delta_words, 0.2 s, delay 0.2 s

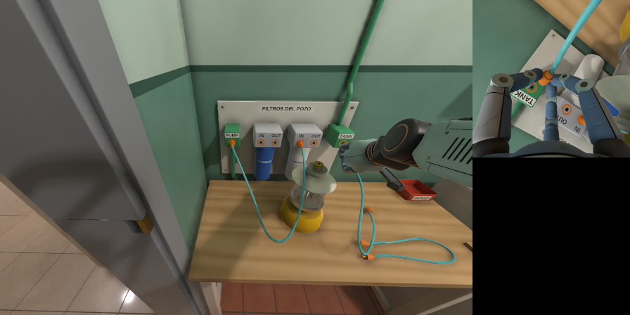R 355 294 412, 20 65 74, -98 18 11, 11, tips 0 -23 146, 4 5 144, -10 6 147. Base. Camera 523, 0 57 82, 100 0 0

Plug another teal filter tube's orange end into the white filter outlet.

R left 8 away 9 tipnear 1 ccw 4 tipleft 7 close 11t500509496i496489495m502499500 B500500500
